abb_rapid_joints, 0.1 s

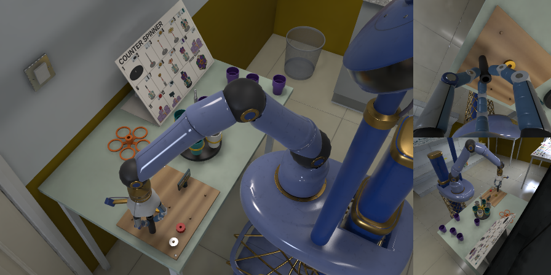R joints -48 33 -3 98 2 49 130, 397 345 97, 0 0 -100, 7 -100 0, 20, tips 0 -12 147, 19 11 147, -18 11 147. Torso joints 529. Base. Camera -34 688 1156, 32 -52 -79, -86 -50 -2
MoveAbsJ [-47.8,32.6,-2.8,98.4,1.9,48.7,130.1], vmax, fine, tool0;
g_MoveTo 20.3;
Set_thumb [0.0,-12.0,147.2];
Set_index [18.6,10.8,146.8];
Set_middle [-18.0,10.6,146.7];
Set_torso [528.7];
Set_base [0.0,0.0,0.0];

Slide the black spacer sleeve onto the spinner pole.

g_MoveTo 28.4;
Set_thumb [0.0,-19.1,147.2];
Set_index [22.6,12.8,146.8];
Set_middle [-22.0,12.6,146.7];
Set_base [0.0,-0.1,0.0];
